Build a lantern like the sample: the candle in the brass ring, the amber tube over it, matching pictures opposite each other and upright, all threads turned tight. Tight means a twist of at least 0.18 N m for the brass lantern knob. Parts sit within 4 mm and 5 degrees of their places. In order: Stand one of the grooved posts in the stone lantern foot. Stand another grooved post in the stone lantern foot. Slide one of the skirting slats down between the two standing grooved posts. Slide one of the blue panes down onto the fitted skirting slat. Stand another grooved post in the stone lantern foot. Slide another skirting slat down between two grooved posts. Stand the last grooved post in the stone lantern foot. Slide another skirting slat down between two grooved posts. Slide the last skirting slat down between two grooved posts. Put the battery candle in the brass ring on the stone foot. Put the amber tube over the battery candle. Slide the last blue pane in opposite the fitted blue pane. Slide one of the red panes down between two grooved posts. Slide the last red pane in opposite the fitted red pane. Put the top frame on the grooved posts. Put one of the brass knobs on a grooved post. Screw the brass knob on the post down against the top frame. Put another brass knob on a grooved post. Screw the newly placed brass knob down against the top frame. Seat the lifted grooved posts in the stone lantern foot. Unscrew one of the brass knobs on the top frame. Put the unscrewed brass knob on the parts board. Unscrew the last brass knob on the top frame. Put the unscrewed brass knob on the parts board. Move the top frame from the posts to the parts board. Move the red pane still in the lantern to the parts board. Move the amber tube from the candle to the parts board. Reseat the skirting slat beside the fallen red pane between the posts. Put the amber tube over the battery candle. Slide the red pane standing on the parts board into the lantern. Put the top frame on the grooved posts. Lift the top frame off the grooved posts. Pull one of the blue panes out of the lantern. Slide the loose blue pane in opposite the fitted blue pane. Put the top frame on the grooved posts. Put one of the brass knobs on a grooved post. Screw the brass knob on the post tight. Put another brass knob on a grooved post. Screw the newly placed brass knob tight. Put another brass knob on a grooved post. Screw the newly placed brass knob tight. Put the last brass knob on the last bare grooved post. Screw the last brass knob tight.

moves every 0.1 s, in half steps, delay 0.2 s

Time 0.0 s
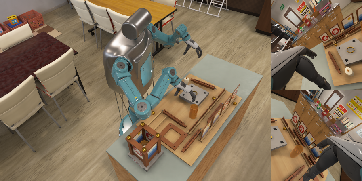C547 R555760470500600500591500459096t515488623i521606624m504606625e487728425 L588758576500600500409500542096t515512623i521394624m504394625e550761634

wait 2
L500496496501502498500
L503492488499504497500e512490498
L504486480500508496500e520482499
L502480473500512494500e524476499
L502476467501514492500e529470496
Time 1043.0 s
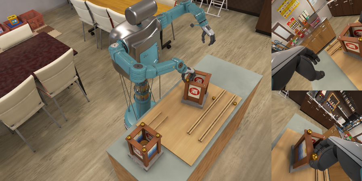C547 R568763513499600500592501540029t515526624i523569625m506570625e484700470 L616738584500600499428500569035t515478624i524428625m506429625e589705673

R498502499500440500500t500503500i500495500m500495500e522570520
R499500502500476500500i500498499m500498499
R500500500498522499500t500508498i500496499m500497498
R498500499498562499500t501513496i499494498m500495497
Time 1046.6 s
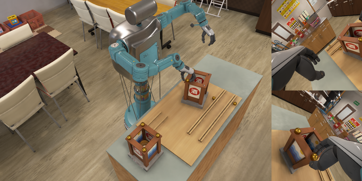C547 R568763513500600499600500492033t515523624i524571625m506570625e487700471 L616738584500600499428500569035t515478624i524428625m506429625e589705673

R503498497500426500500t500504500i500499500
R503500499500420500500t501508498i500496499m500496499e510570502
R502500501501414498500t500504500i500495500m500496500e523594513
R499500502501430498500t500498500m500496500e529580520
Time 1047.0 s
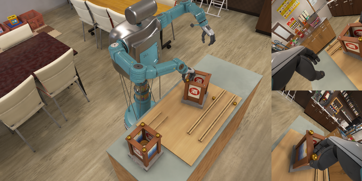C547 R568763512499600499588501548028t515526624i524569625m506569625e484701470 L616738584499600499428500569035t515478624i524428625m506429625e589705673

R499500502500466500500t499499500i500501500m500501500
R498502499499508502500t500506498i499498499m500499499
R498500499498552499500t501514496i499495498m500496498
R498500499498578499500t501515496i499493498m500493498
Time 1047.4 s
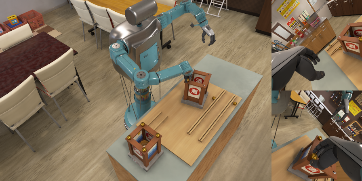C547 R568763513500600500557500582023t515528624i524566625m506565625e488716473 L616738584499600499428500569035t515478624i524428625m506429625e589705673

R499498502500586500500i499493498
R499500502500586500500i499492498e490484494
R499500502503590499500t502512497m499494498
R502500501503596499500m499493498
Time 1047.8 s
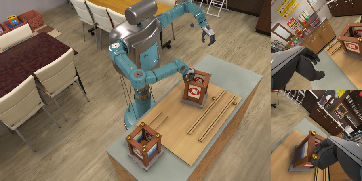C547 R568763512499600499589501546018t514533623i524566625m507564624e483711469 L616738584500600499428500569035t515478624i524428625m506429625e589705673

R502500501500600500500t503513496
R502500501500606500500
R502500501500612500500e571502549
R502500501500614500500
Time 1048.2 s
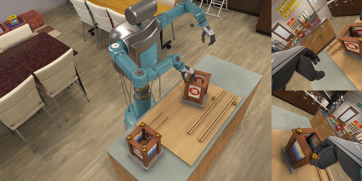C547 R568763513499600500598501480017t514532623i524565625m506564624e487711471 L616738584500600499428500569035t515478624i524428625m506429625e589705673

R502500501498612499500e579500572
R502500501499612502500e575476577
R502500501499612502500e566476578
R503500499500612500500e557492578
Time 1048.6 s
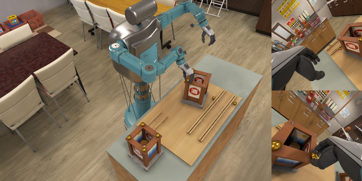C547 R568763513500600500553500415017t515532623i524565625m506563624e502712483 L616738584500600499428500569035t515478624i524428625m506429625e589705673

R501500498500612500500e549484577
R501500498500612500500e544468580
R500500500498602499500e535472574
R501498498498562499500
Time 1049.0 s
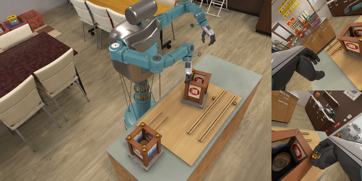C547 R569763513500600501473501404017t515532623i524565625m506563624e514708500 L616738584500600499428500569035t515478624i524428625m506429625e589705673

R501498498
hold
hold
R501500498500498500500t502510498i499495499m500496499
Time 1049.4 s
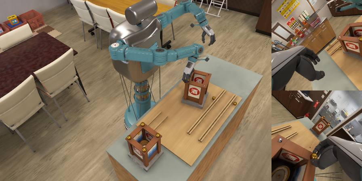C547 R569763513500600500432500427017t515532623i524565625m506563624e519705510 L616738584499600499428500569035t515478624i524428625m506429625e589705673

R499500497500488500500t500503500i500498500m500499500
R498500499500452500500t500499500i500501500m500501500
R498500499500412500500t500499500i500501500e474494440
R498500499500392500500t500498500i500502500m500502500e463500425
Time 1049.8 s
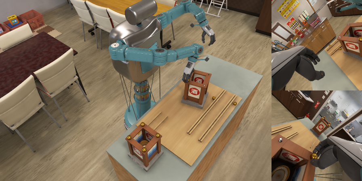C547 R569763513500600500434500424018t515532624i524565625m506563625e519705509 L616738584500600499428500569035t515478624i524428625m506429625e589705673

R500500500502390501500i500503500m500503500e453504422
R500500500500390500500t499497500i500503500m500505500
R498500499500390500500t499497499i500501500m500503500
R497500501500388500500m500502500
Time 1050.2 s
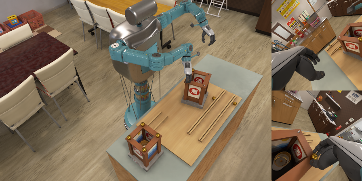C547 R569763513500600500500500400024t515528624i524568625m506565625e512704495 L616738584499600499428500569035t515478624i524428625m506429625e589705673

R498500499502388501500t500497500i500501500m500501500e428486431
R498500499502390501500m500502500
R498500499502390501500e427496445
R500500500500396500500t501499500i500501500
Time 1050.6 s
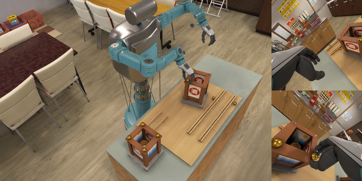C547 R568763513500600500573500432029t515525624i524569625m506569625e498701480 L616738584499600499428500569035t515478624i524428625m506429625e589705673

R501500498502404501500
R501502498502412501500t501502500i500499500e475486488
R503500499502420501500t500508499i499496499m500497499
R503498497501426498500t500501500i500499500m501500500
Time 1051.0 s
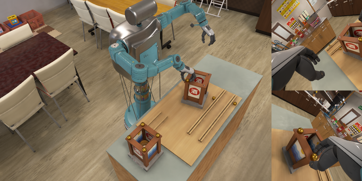C547 R568763513499600499600501502032t515524624i524570625m506570625e485701471 L616738584499600499428500569035t515478624i524428625m506429625e589705673

R503500499500424500500t500504500i500498500m500497500e507558498
R503500499500418500500t500499501m500499501e519586507
R500500500500418500500t500502501i500496501m500496501e529586520
R500500500501450498500t500498500i500496500m500496500
